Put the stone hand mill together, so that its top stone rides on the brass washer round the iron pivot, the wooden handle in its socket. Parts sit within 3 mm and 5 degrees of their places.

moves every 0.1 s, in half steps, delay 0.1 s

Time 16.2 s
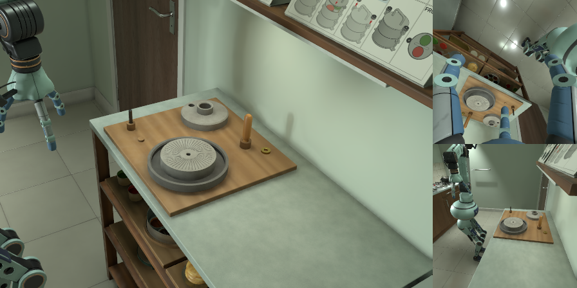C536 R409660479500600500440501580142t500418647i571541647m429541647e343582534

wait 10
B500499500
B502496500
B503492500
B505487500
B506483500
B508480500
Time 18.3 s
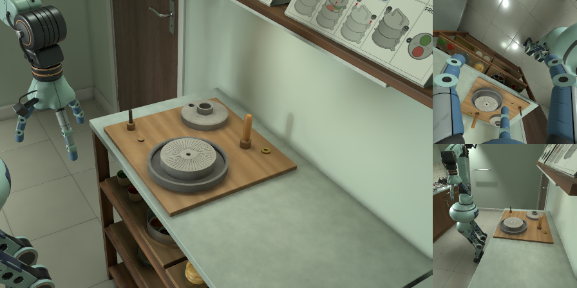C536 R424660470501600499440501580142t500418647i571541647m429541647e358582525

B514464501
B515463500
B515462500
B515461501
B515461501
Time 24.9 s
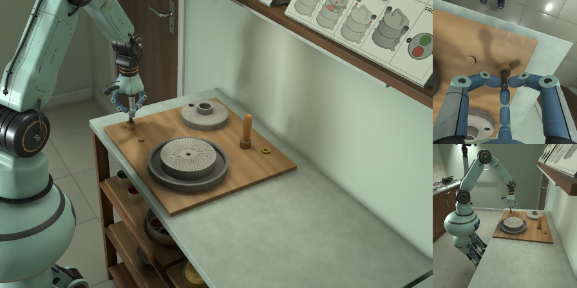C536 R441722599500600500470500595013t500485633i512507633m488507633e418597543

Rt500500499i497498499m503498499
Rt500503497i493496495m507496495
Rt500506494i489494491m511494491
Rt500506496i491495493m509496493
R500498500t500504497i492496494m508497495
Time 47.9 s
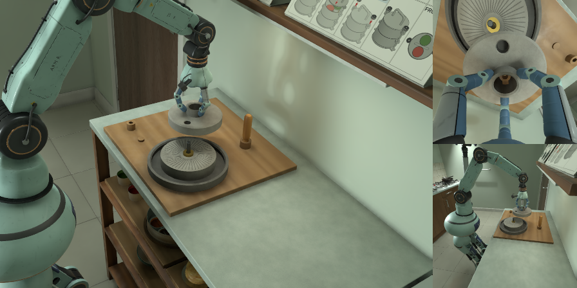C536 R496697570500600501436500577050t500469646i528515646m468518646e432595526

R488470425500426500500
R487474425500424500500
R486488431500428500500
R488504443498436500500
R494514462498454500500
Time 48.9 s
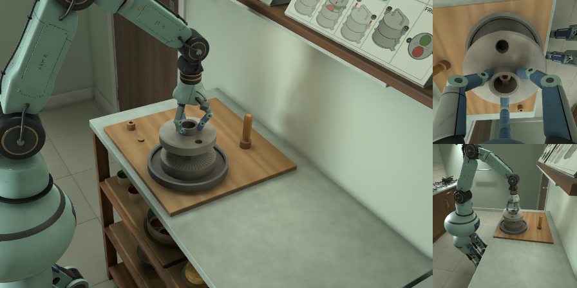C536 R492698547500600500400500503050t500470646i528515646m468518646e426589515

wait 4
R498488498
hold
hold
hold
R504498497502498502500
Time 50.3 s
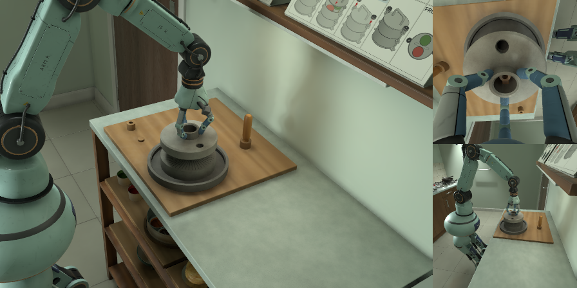C536 R493702547499600501400499502050t500469646i528515646m468518646e428590516

R498522500
R498524498
R498518498
R500510500
R500502500
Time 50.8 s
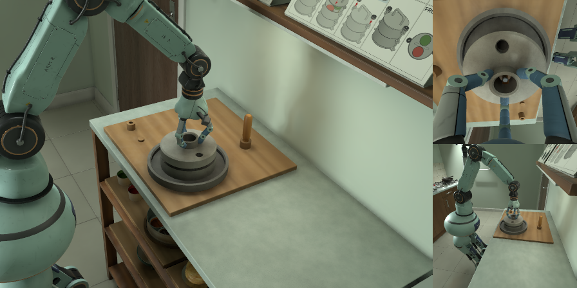C536 R493710547498600500400498502050t500469646i528515646m468518646e432592518

hold
hold
R498498498t500511496i484493494m516491495
R498494498t500501500i499500500m501500500
R498482498t500498500i502501500m498501500
R500466502t500496500i503502500m497502500
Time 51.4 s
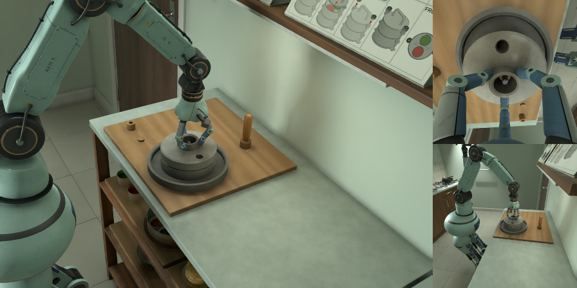C536 R493711547499600501400499502052t500469646i529515646m467518647e433593518

R510444508t500490500i508505500m494504500
R524432517t500490500i507505500m495503500
R548444533t500493500m499501500
R567466547t500498500i502502500
R579488557
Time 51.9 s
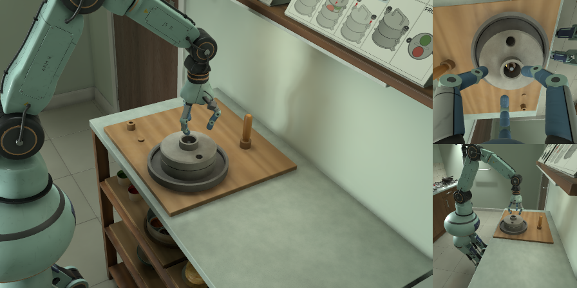C536 R499697550499600501400499502069t500458647i536520646m461522647e431592518

R582500559500500498500
R584504558
R582504559
R584506560
R582506559
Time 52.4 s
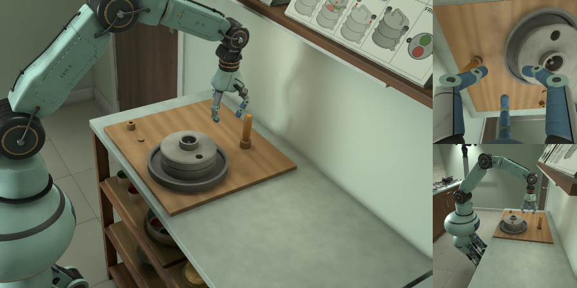C536 R520696566499600500400499502069t500458647i537521646m463521647e448607527

R575508554
R565512546501500496500
R543518528
R519518512
R507510505
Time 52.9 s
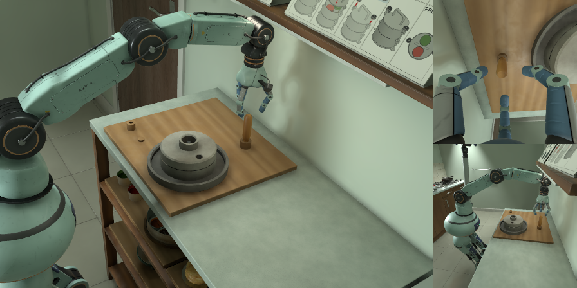C536 R538700579499600500400499502069t500458647i537521646m463521647e462631536

hold
hold
hold
hold
R502512500t500512500i490494500m511494500
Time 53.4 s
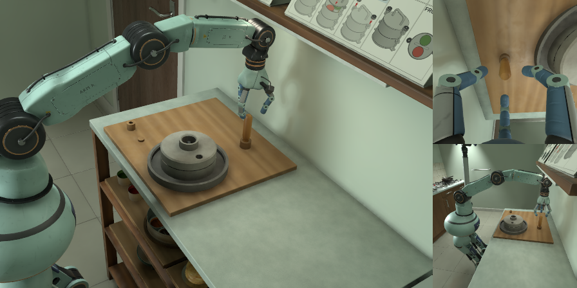C536 R539701579500600500400500502069t500458647i537521646m463521647e463633537

R502526502
R502542502t500512500i490494500m511494500
R502552500t500512500i489494500m511494500
R500546500t500512500i490494500m511494500
R500530500t500505500i492496500m507496500
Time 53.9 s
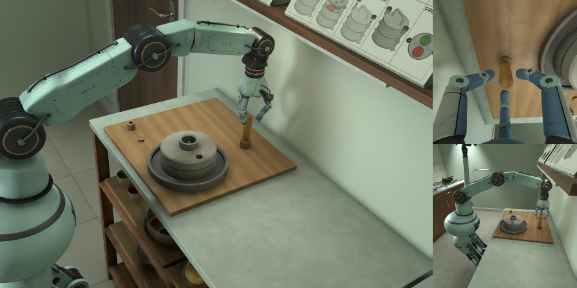C536 R539709579500600500400500502041t500473647i525514647m475514647e464635537

R500514500t500505498i493497497m507496497
Rt500503500i496498500m503498499
Rt500505498i494497497m507496497
Rt500510496i487493494m514492494
Rt500515493i482489489m520489489
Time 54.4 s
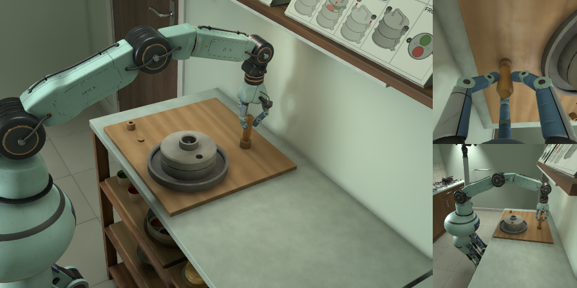C536 R539713579500600500400500502024t500481646i517510646m483510646e464636537

R500496500t500513494i484491491m517490490
R500484500t500512495m516491492
R500470500t500511495i485493493m515492492
R498460498t500510495i486493493m514492492
R494456493
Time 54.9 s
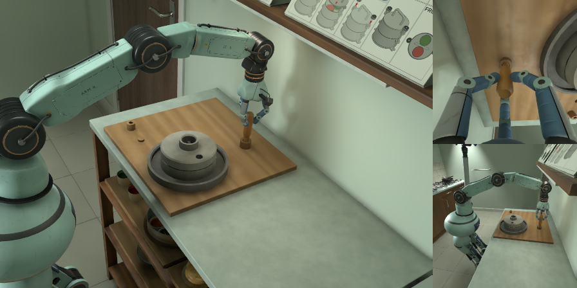C536 R539710579500600501400500502021t500482646i517509646m484509646e464635537

R481454477500502500500m514493493
R462450457498506502500
R448452437498508502500
R440456429500508500500
R436462426500508500500
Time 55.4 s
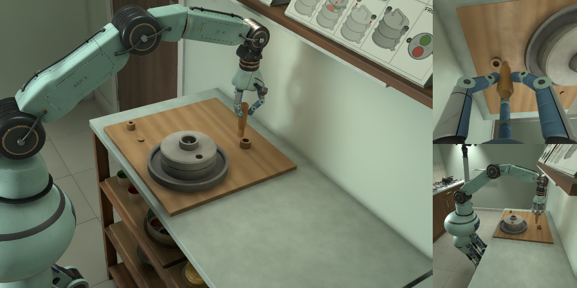C536 R532698571500600500400500506021t500482646i517509646m484509646e457618531

R435464424500508500500
R435468424498508502500
R435470424498508502500
R435474424498508502500
R435478424498508502500
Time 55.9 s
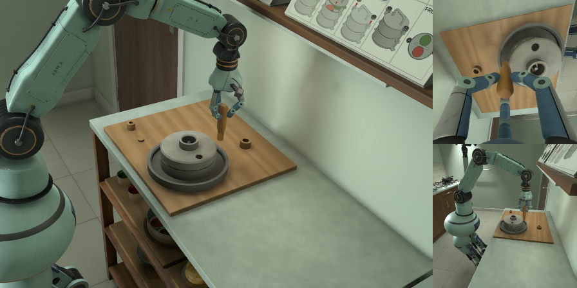C536 R515688550500600501401500513021t500482646i517509646m484509646e439596518

R443490432498506500500
R454504444498504500500
R472516465498504502500
R489520488
R500514498
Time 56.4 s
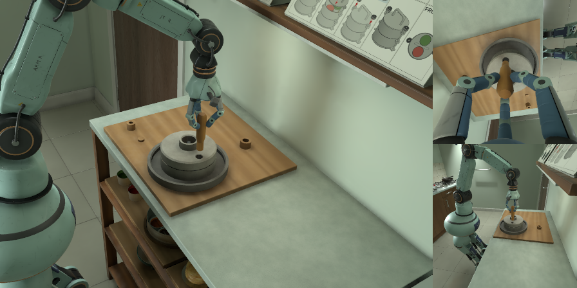C536 R501687534500600500402500519021t500482646i517509646m484509646e426587511

R500506500
R500502500
hold
hold
hold
hold
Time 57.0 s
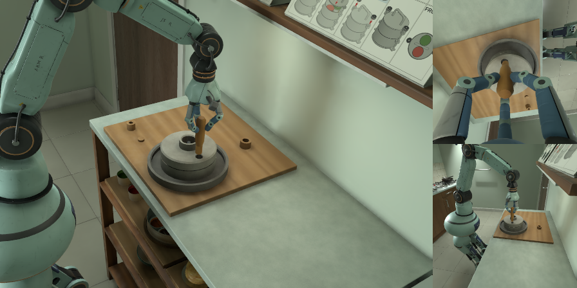C536 R501689534500600500402500519021t500482646i517509646m484509646e427588511

hold
R502500502
hold
Ri485494493
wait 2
R498510500502500498500
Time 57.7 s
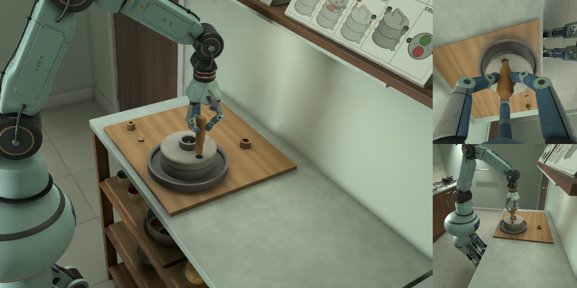C536 R501689534500600500402500519021t500482646i516510646m484509646e427588511

R498518502501500496500
R498518500
R500518500
R500524500
R500530500
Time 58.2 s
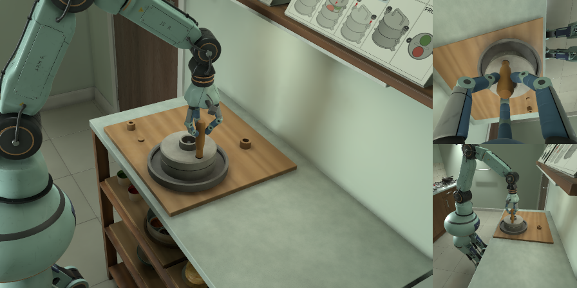C536 R501693534501600500402501519021t500482645i516510646m484509646e427588511

R500526500
R500518500500500498500m515492492
R500510500
hold
hold
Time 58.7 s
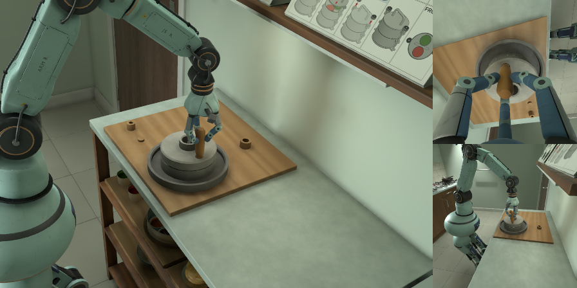C536 R501699534502600500402502519021t500482645i516510646m484509646e430590512

R500500500t500505498i492496497m508496497
R500496500t500500499i499500500m501500500
R500482500t500498500i502501500m498501500
R499464496t500496500i503502500m497502500
R496440478t500489501i509505500m490505500
R493424458t500478501i520511500m480511500
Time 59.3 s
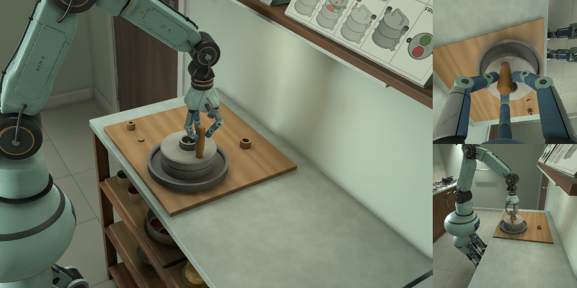C536 R501693533502600500402502519028t500478646i519511646m481511647e428588511

R489432439i517509501m483510500
R485450430i511506500
R488470443
R493482465
R499492484t500499500
